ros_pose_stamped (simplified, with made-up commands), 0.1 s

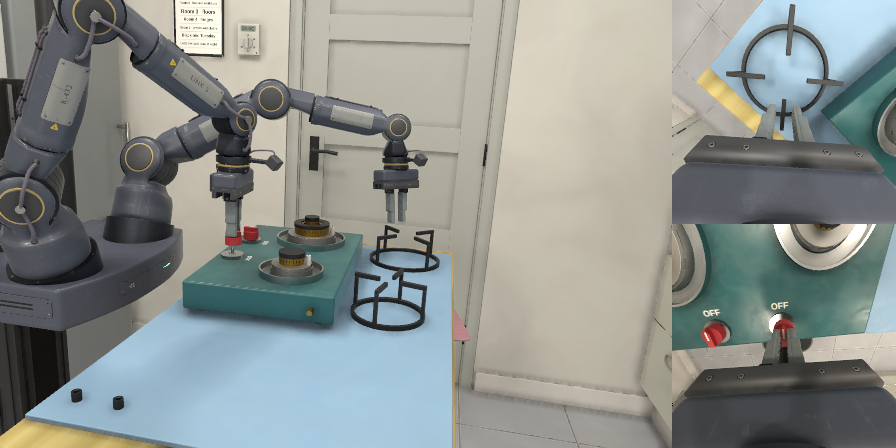R 361 3 990, 0 -1 -100, 2 -100 1, 9. L 665 336 971, 9 -11 -99, -74 -67 0, 23. Base. Camera 763 -989 1274, -18 95 -24, 98 20 5
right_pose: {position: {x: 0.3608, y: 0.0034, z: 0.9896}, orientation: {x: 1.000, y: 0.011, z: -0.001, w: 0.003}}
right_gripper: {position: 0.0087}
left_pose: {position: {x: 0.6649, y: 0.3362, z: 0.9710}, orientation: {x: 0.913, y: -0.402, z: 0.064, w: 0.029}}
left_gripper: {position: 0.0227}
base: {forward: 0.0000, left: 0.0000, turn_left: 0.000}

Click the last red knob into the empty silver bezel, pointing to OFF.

right_pose: {position: {x: 0.3581, y: 0.0080, z: 0.9850}, orientation: {x: 1.000, y: 0.014, z: -0.002, w: 0.001}}
right_gripper: {position: 0.0000}
left_pose: {position: {x: 0.6649, y: 0.3360, z: 0.9710}, orientation: {x: 0.913, y: -0.402, z: 0.064, w: 0.030}}
